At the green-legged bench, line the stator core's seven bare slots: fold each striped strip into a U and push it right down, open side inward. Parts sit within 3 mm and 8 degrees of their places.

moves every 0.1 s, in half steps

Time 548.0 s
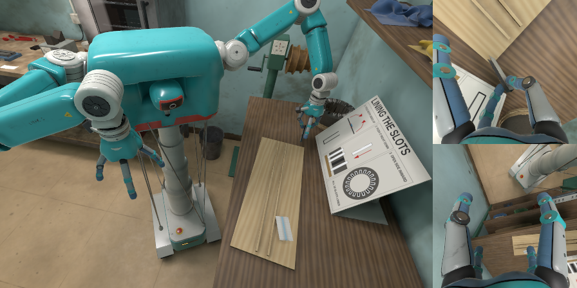C545 R451606329500600500595500531126t500427623i572500623m500572623r428500623e382575324 L606652430498600494406500535007t500512623i596500608m500492623r401500606e582548478

Lt500501498m500507497
hold
Lt500499499m500501499
Lt500498501m500497502
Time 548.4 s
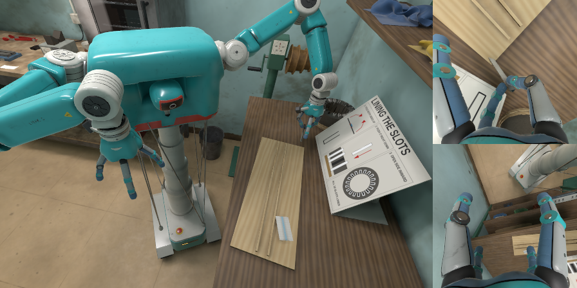C545 R451606329500600500595500531126t500427623i572500623m500572623r428500623e382575324 L606652430498600494406500535004t500513622i596500608m500496621r401500606e582548478

Lt500496502m500492503
Lt500495501m500491503
Lt500498501m500496502
Lt500501500m500501500
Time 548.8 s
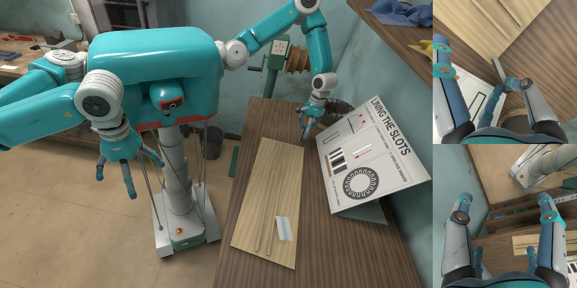C545 R451606329500600500595500531126t500427623i572500623m500572623r428500623e382575324 L606652430498600494406500535008t500509624i596500608m500487625r401500606e582548478

Lm500504499
Lt500502499
hold
Lt500501499m500504498
